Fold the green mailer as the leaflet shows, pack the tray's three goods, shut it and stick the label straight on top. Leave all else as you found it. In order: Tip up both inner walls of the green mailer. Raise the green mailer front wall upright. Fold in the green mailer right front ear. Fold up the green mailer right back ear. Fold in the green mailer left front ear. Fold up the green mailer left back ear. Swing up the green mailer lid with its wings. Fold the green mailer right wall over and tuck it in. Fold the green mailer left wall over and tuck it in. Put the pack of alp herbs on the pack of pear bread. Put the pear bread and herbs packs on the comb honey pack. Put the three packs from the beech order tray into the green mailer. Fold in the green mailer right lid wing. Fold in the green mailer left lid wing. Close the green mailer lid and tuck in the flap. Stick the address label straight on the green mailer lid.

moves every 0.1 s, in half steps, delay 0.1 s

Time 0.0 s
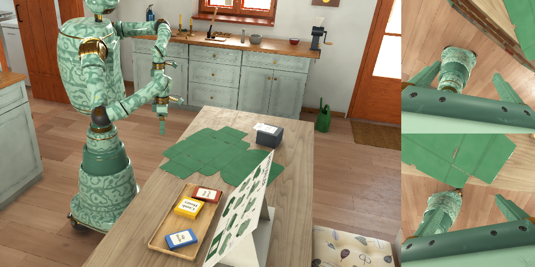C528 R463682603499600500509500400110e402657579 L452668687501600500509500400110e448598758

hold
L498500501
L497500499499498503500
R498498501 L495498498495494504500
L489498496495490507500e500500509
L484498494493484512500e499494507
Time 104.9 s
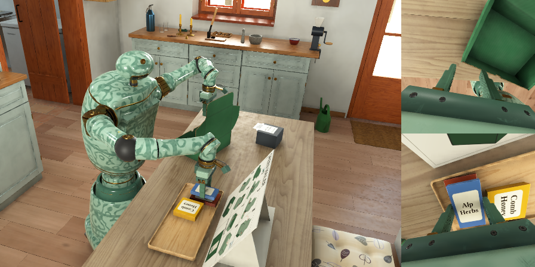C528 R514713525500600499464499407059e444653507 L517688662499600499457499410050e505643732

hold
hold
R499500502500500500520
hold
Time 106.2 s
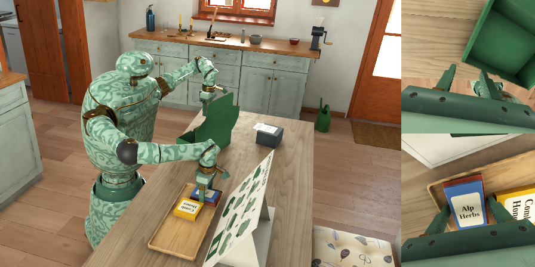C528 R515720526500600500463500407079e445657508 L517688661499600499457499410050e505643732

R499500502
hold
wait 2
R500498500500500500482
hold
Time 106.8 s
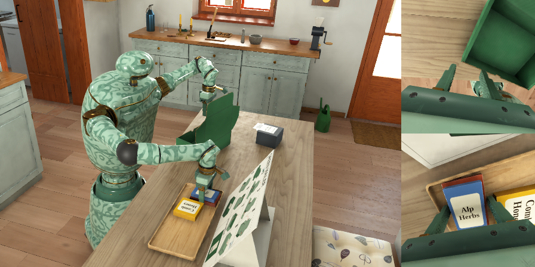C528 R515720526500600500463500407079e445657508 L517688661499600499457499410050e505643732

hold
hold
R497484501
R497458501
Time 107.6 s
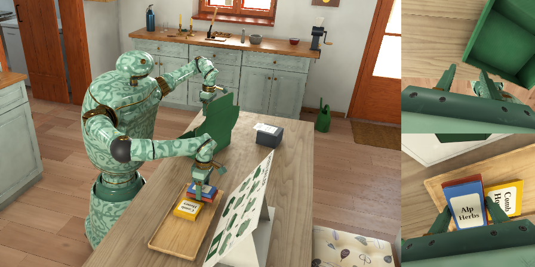C528 R509711520500600500463500407070e440653505 L517688662499600499457499410050e505643732

R439508429
R462528456
R481528478
R493514493
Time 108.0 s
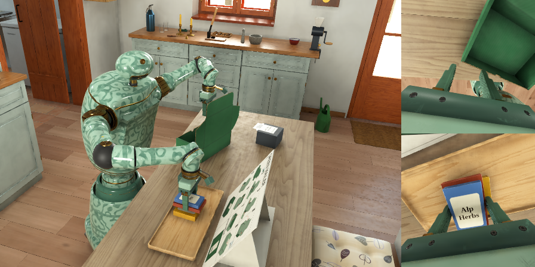C528 R499714507500600500463500407070e427655498 L517688661499600499457499410050e505643732

hold
hold
R500498500
R500500500500500500540
hold
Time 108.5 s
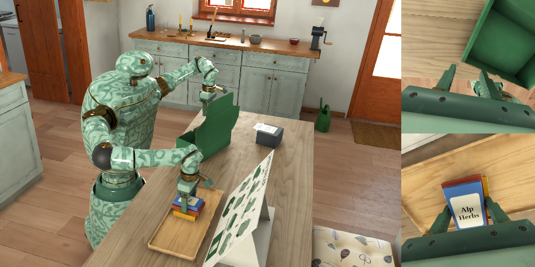C528 R498715507500600500463500407070e426656498 L517688661499600499457499410050e505643732

hold
hold
R497504501
R497516501
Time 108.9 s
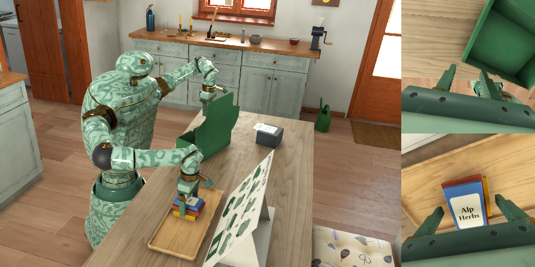C528 R498715507500600500463500407110e426656498 L517688661499600499457499410050e505643732

R500524500
R500524500
R500516500
hold
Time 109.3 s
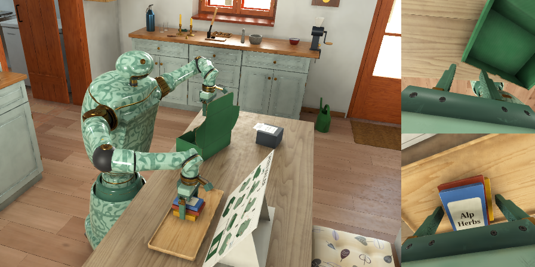C528 R498719507500600500463500407110e427658498 L517688661499600499457499410050e505643732

hold
hold
R497500501500500500470
hold
hold
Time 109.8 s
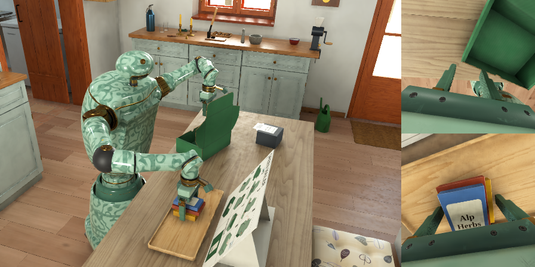C528 R498720507500600500463500407099e426658497 L517688661499600499457499410050e505643732

hold
R500484500
R499460502
R492432504
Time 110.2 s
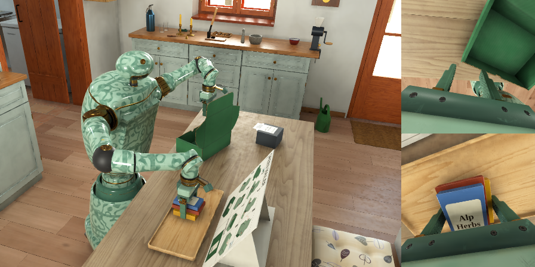C528 R498719506500600500463500407090e426658497 L517688661499600499457499410050e505643732

R480414513
R460414521
R439430532500502500500
R422446542500504500500
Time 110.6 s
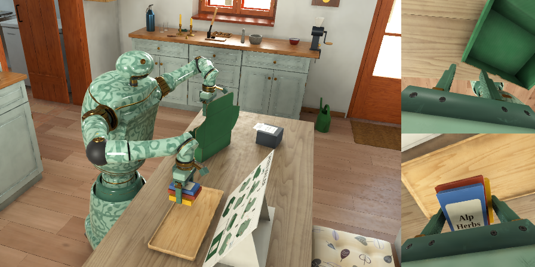C528 R492702510500600500463500407090e422650497 L517688661499600499457499410050e505643732

R413458546
R410464546501504503500
R412466547501506503500
R412466547
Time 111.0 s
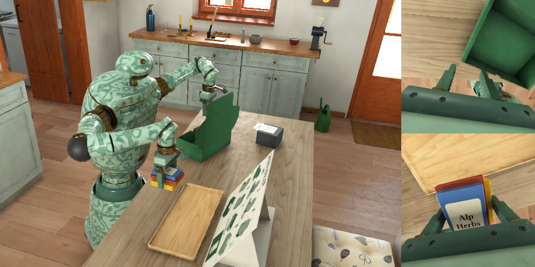C528 R474694519501600499460500408090e408646494 L517688661499600499457499410050e505643732

R413468546502504501500
R422472542502504501500
R438478533
R460484521501502503500
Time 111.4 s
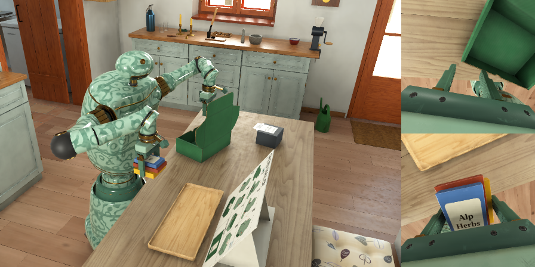C528 R457688528501600500457500410090e395644494 L517687661499600499457499410050e505643732

R482492510
R495496504
hold
hold
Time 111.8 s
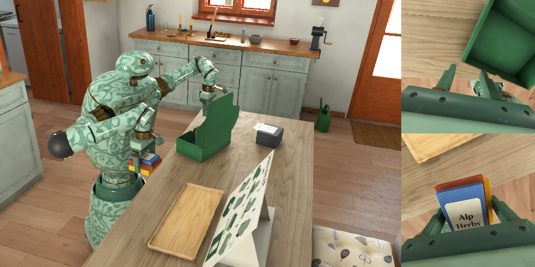C528 R454687530500600500456500410090e392644494 L517688661499600499457499410050e505643732

B499501500
B497506499
B494513498
B491521497
B488528497
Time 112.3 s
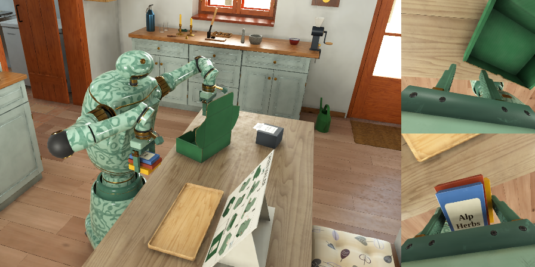C528 R454687533500600500456500410090e392644497 L517687664499600500456499410050e506643735

B485533496
B482538495
B480543494
B479546494
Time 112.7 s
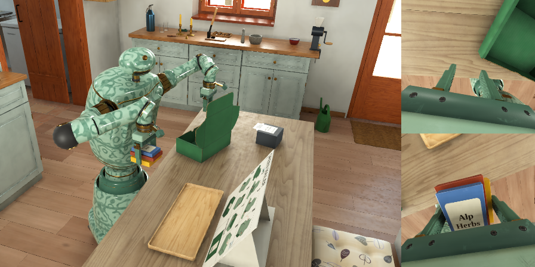C528 R453687547500600500455500411090e390644513 L518688678499600500455499410050e507643749

B478549494
B477550494
B477550494
B478549494
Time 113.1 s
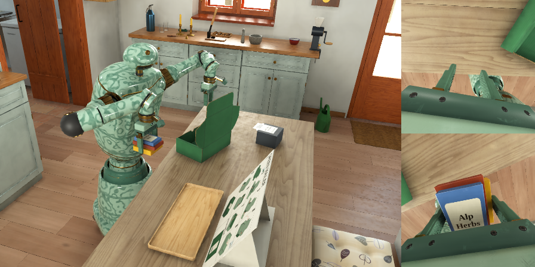C528 R452687569500600500454500411090e389644535 L519688698499600499454499411050e510643769

B478548494
B479545494
B482541495
B484535495
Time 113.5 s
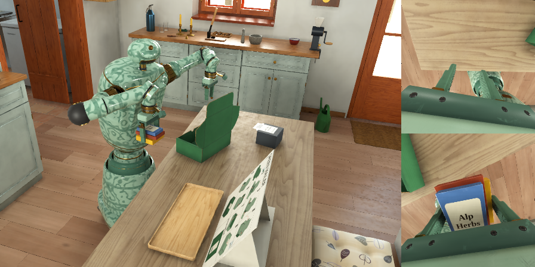C528 R451687591500600500452500412090e387644558 L520688718499600499452499412050e513643790

B486529496
B489523497
B493516498
B496509499
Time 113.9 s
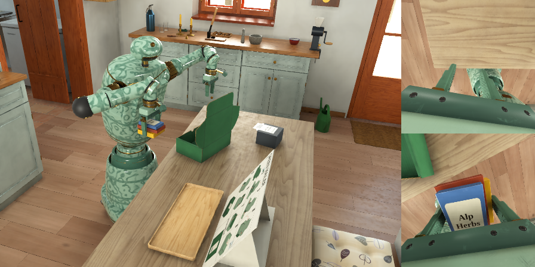C528 R450686604500600500451500413090e387644572 L522688731499600499451499413050e515643802

hold
hold
hold
hold
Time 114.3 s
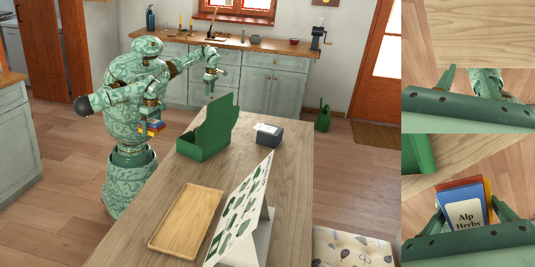C528 R451687606500600500451500413090e387644575 L522688733499600499451499413050e515643805

hold
R523500513500502500500 L503500490
R549502523500504500500 L510500478500502500500
R574504535500506500500 L515500469
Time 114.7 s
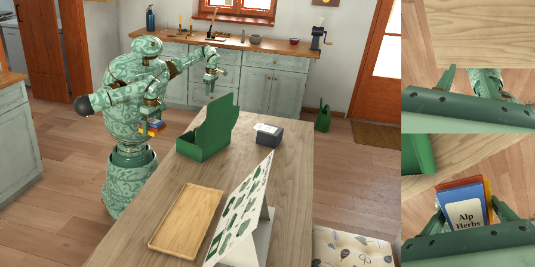C528 R452687607500600500450500413090e389643574 L522687733499600499451499413050e516642804

R589504541501506498500 L516500463500502500500
R596504545501506498500 L520500456498504499500
R598504546501508498500 L523500451498504499500
R600506547499508497500 L524498449500504500500
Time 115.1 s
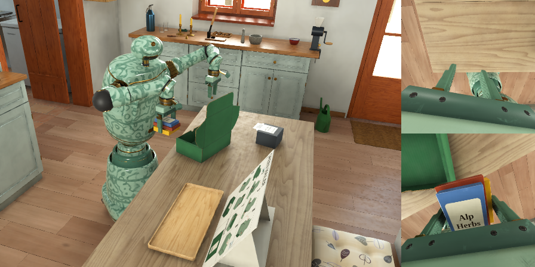C528 R470688615499600500447499415090e409637576 L526688724499600500449499414050e520639796

R598506546499508497500 L524498449500504500500
R597506548501508498500 L523500447498506499500
R596506545501508498500 L523500447
R589506534499506497500 L525500448498504499500
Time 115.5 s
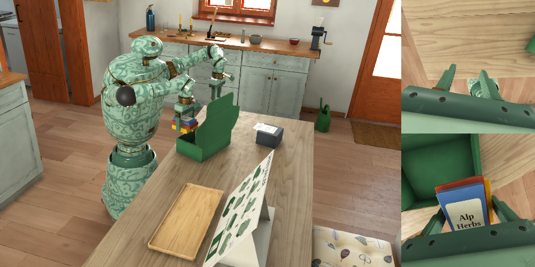C528 R491690625499600500442499419090e431635585 L531688713499600500446499416050e525636785

R579508522499504497500 L525498448499504497500
R563510510 L523498447499504497500
R549516503 L523498447498504499500
R537538500 L523500447498504499500
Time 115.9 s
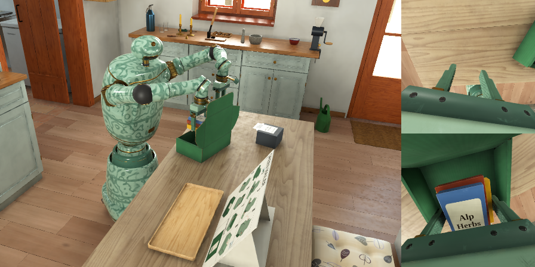C528 R508693630499600500439499421090e446636594 L537687702499600500444500417050e529635773

R526562499 L523500447498504499500
R513574498 L524500449500504500500
R503576499 L523498451501504498500
R497568501 L518498455499504497500
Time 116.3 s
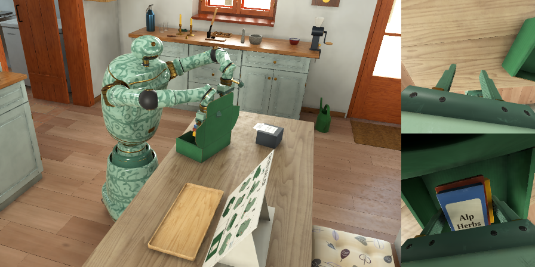C528 R514705630499600500439499421090e451644595 L542688690499600500441500419050e531635761

R497558501 L516498463
R500546500 L514498471498502499500
R500536500 L510500478
R497518501 L505500487
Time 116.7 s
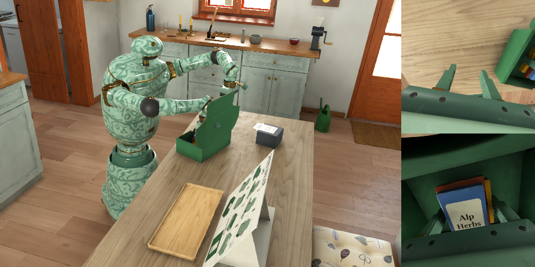C528 R514719630500600500439499421090e452652594 L546687682500600500440500420050e531636752

R497504501
hold
hold
R500498500
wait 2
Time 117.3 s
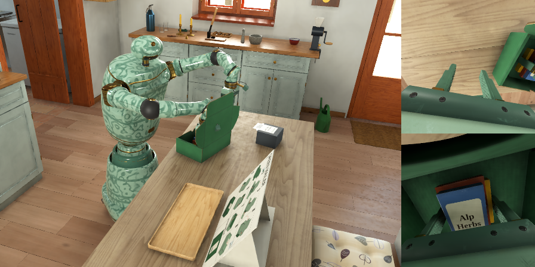C528 R515721630500600500439500421090e452654594 L547688680500600500439500420050e531636750

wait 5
R499496502500500500514
R499498502
hold
R498500499
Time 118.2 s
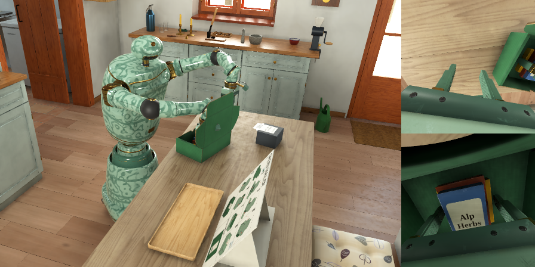C528 R515721630500600500439500421104e452654594 L547688680500600500439500420050e531636750

hold
R497484501
R496458502
R499426502
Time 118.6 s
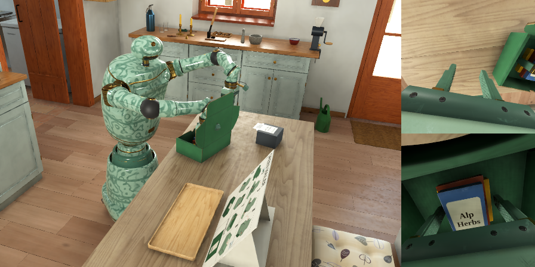C528 R514719630500600500439500421104e452653594 L547688680500600500439500420050e531636750

R499400502
R486392488501492494500
R468398468502480488500
R446424444503464479500
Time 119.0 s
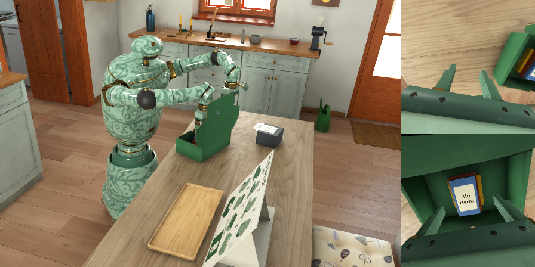C528 R513698628503600500443502418104e449642594 L547688680500600500439500420050e531636750

R430452428504452472500
R422472419504446468500 L488500489
R420476418504444465500 L474502474
R418476417503444467500 L457506455
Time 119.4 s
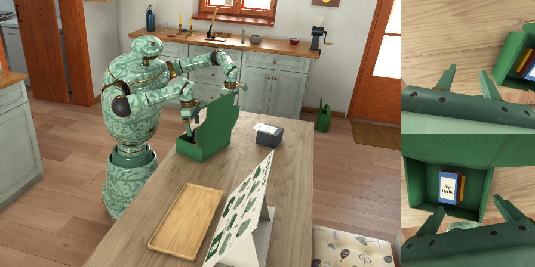C528 R498688613524597508476514404104e425645578 L546688678500600500439500420050e531636750

R417476419504444468500 L444508441
R417476419505444466500 L436514431
R416476418504444465500 L431518427
R445480414502454460500 L442534440
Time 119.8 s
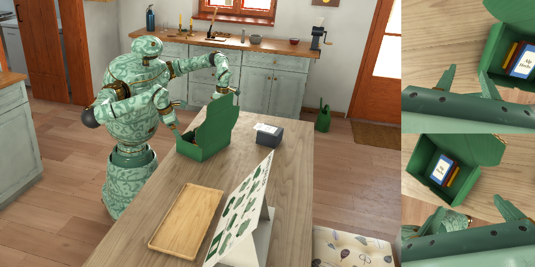C528 R481683595541588525521517404104e394655572 L534691665500600500439500420050e529635739

R496486406503468454500 L463556460
R550496409504488452500 L483566481
R585504419504504456500 L496560495
R599506434504512465500 L497538501498502499500
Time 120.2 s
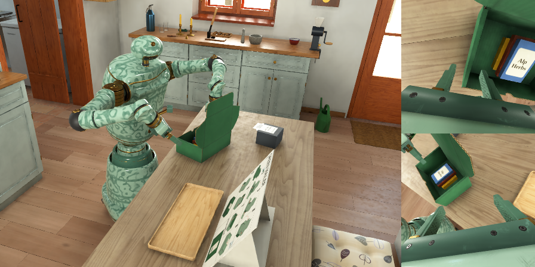C528 R483681577562570536543508410104e380660574 L527702658500600501440500420050e528640730

R600504449502510476500e567514492 L499516502
R590504464500508484500e570508494
R574504475e566504496
R547502485 L499498502
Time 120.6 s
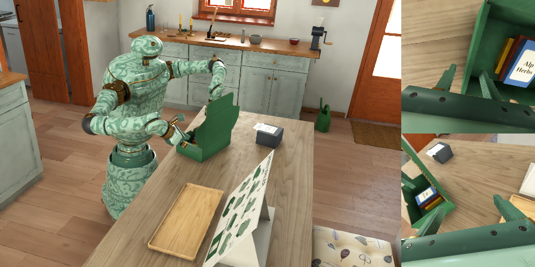C528 R503682566574559533539503408104e393663572 L527706658500600500439500421050e529643729

R521500496
hold
hold
hold
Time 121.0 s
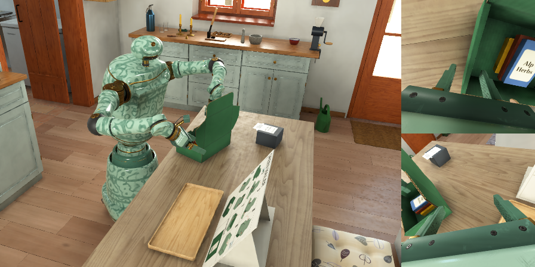C528 R507682565574559532538503408104e400664572 L526705658500600500439500421050e529643730

hold
hold
Re498484499
Re496474500
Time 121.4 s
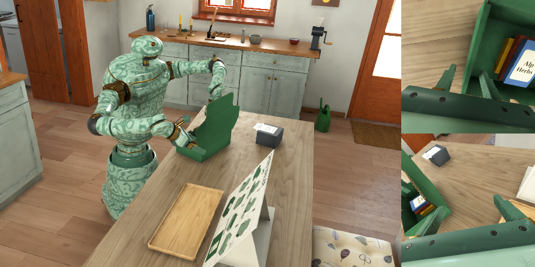C528 R507682565574559532538503408104e400664572 L527706658500600500439500421050e529643730

R499496502e498470499
Re497470501
Re497472501
Re499470502
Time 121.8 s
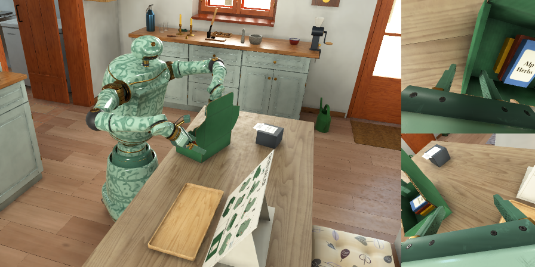C528 R507682565574559532538503407104e399658572 L527706658500600500439500421050e529643730

Re499472502
Re501472503
hold
hold
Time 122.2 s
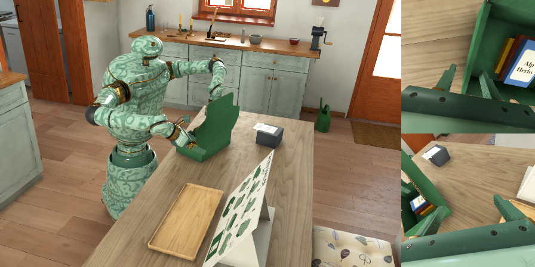C528 R507682565574559532538503407104e398652572 L527706658500600500439500421050e529643730

hold
hold
hold
R509498512500500500471 L500500500500500500460
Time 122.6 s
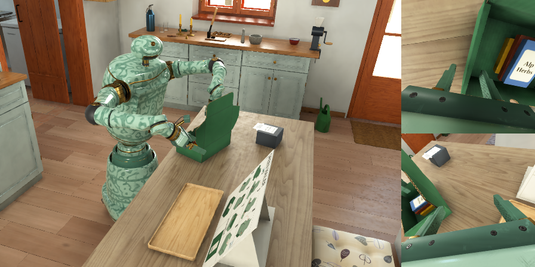C528 R507682565574559532538503407104e398651572 L527706658500600500439500421050e529643730

R520498525e514508499 L500500500500500500460
R526498535 L500500500499500502460
R522498538
R509496533
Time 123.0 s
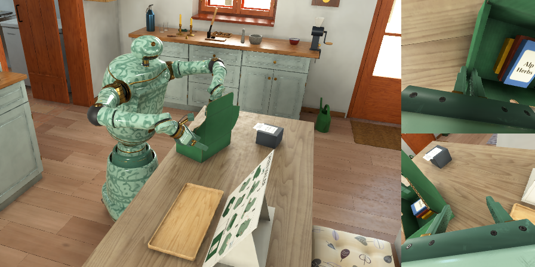C528 R512682570574559532538503408075e401652572 L527706658500600500439499421009e529643730

R494498527500498500500
R482498527501494498500
R476496535501488498500
R474496545500482500500
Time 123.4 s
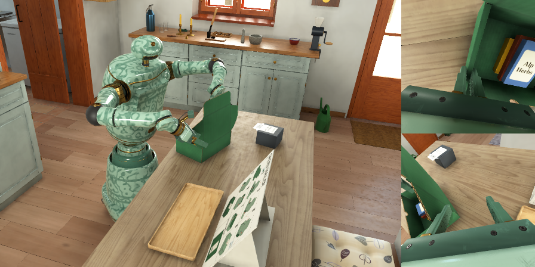C528 R510682576574558534541503409074e399652572 L527706658500600500439500421009e529643730

R479496553502478501500
R492498558502472501500
R507498561501468498500
R523498561501466498500 L500500500500498500500
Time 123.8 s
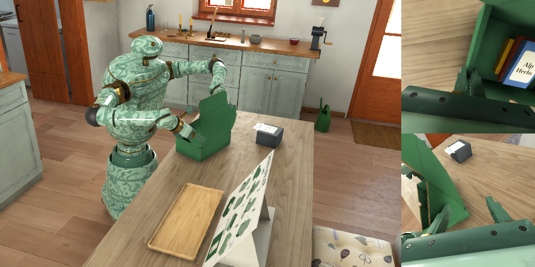C528 R507681587566558547556503417074e398653572 L527706658500600500438500421009e529644730

R535498559503468499500e569520504
R543500550502470501500e580526509
R543502538500474500500e578524512
R529500521501484498500
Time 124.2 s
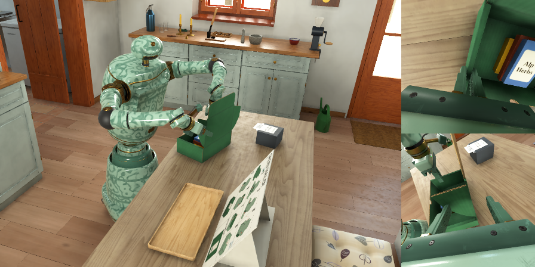C528 R514681598553558562574504433075e411656573 L527706658500600500440500420009e529643730

hold
hold
hold
hold
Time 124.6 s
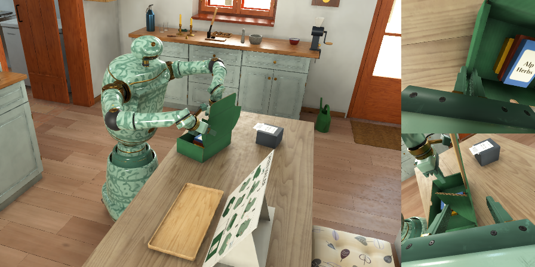C528 R517681599550557565577504437075e418658574 L527706658500600500439500420009e529643730

R503498502500496500460
R504498505500494500460
R504500505500496500460
R502500504500498500490
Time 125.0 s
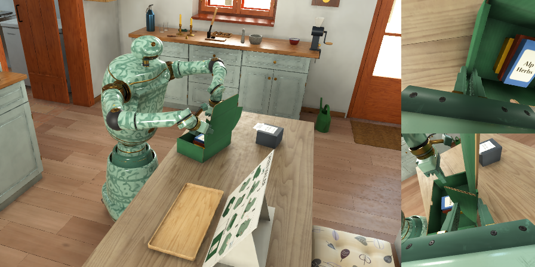C528 R517681600549557566579504439035e419658575 L527706658500600500439500420009e529643730

R502500501500500500476
hold
hold
R499500502
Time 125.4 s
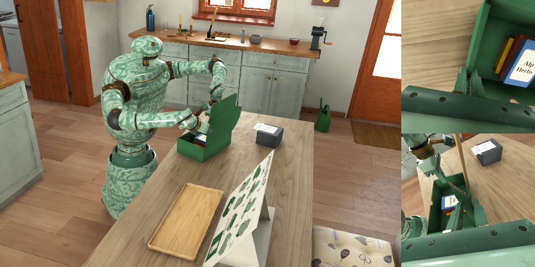C528 R517681600548557567579504439014e420658575 L527706658500600500439500420009e529643730

hold
hold
hold
L497500501500500500510
L497500501500500500509
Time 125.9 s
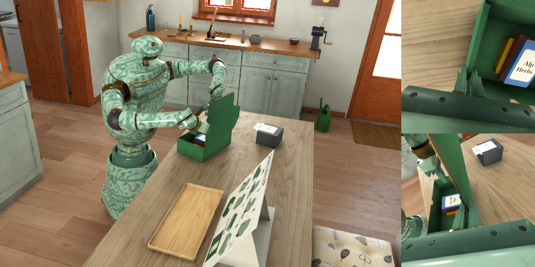C528 R517681600548557567580504440006e420658575 L527706658500600500439500421009e529644730

L500498500
hold
L500484500
L502458501
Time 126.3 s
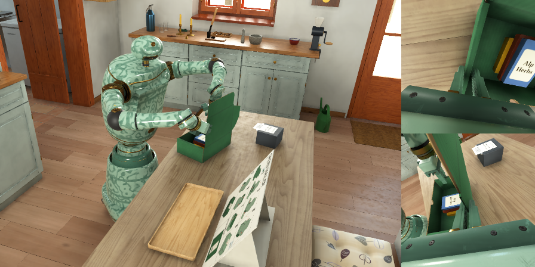C528 R517681600548557567580504440006e420658575 L527706658500600500439500421018e529643729

L512428500494500499500
L526406499482500495500
L542396494471502490500
L557392493460504486500
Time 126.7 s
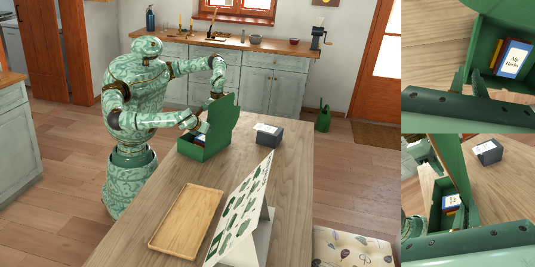C528 R517681600548557567580504440006e420658575 L529692657502600494439496421018e528637733

L567392492453506485500
L572392490451506486500
L576414479459506491500
L586442462468506496500
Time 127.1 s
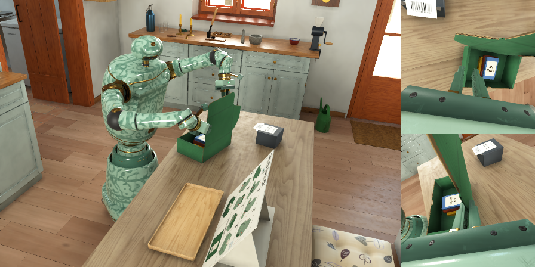C528 R517681600548557567580504440006e420658575 L543669656510592463435478428018e530635746

L582474452479504500500
L568492458489504503500
L545516470494502503500
L521548484495502502500
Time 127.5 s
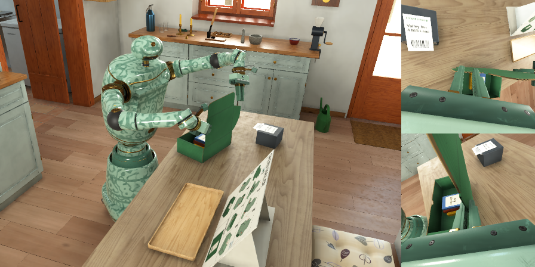C528 R517681600548557567580504440006e420658575 L559661647509585448432467435018e531639740

L505568496495502502500
L495568504494502503500
L485552510493504505500
L474530517492506507500
